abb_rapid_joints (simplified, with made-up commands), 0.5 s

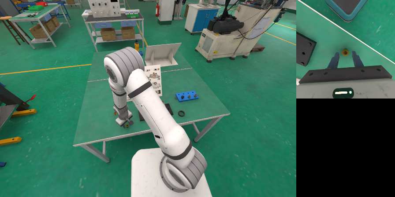R joints -40 42 122 -1 16 -4, 393 278 845, 0 0 -100, -70 72 0, 42. Torso joints 574. Base. Camera 1 144 1601, 64 -5 -76, -8 -100 0
MoveAbsJ [-39.9,42.4,122.0,-0.9,15.5,-3.6], v10, fine, tool0;
g_MoveTo 41.5;
Set_torso [574.1];
Set_base [0.0,0.0,0.0];

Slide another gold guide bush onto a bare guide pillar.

MoveAbsJ [-39.8,43.9,121.9,-0.8,14.1,-3.8], v20, fine, tool0;
Set_base [0.1,0.0,0.0];
